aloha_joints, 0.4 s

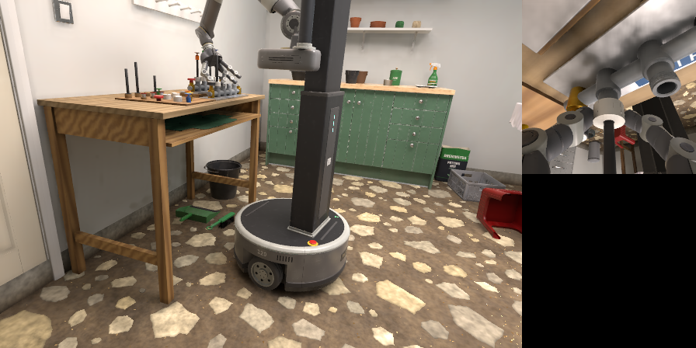R joints -18 45 -28 101 3 85 69, 489 23 929, -46 20 -86, -47 -88 5, 32, tips 0 -29 175, 30 122 160, 0 26 177, -30 121 160. Torso joints 802. Base. Camera -606 1357 999, 48 -81 -32, -85 -52 5
[-0.309, 0.778, -0.483, 1.761, 0.060, 1.492, 1.207, 0.21, 0.000, -0.029, 0.175, 0.030, 0.122, 0.160, 0.000, 0.026, 0.177, -0.030, 0.121, 0.160, 0.802, 0.000, 0.000, 0.000]

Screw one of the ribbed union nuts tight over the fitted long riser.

[-0.296, 0.735, -0.604, 1.924, 0.403, 1.416, 1.467, 0.10, 0.000, -0.012, 0.169, 0.030, 0.109, 0.169, 0.000, -0.001, 0.167, -0.030, 0.108, 0.170, 0.802, 0.000, 0.000, 0.000]
